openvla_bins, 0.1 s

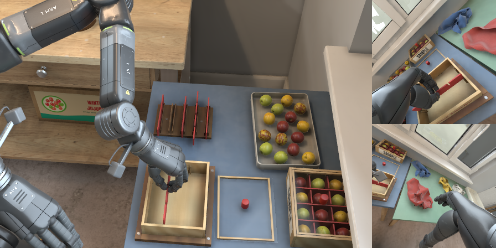R -238 184 854, -1 66 76, 89 34 -29, 96, tips 15 -12 123, 21 106 124, 4 106 125, -13 107 122, -28 104 102. L -43 143 1147, -2 64 77, -99 -12 7, 0, tips 16 -41 123, 21 -55 124, 5 -55 124, -10 -40 66, -21 -39 60. Camera 1034, 0 -66 -76

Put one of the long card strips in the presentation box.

128 128 128 128 128 128 255 128 128 128 128 128 128 128 128 128 128 128 128 128 128 128 128 130 131 126 128 128 0 128 128 128 128 128 128 128 128 128 128 128 128 128 128 128
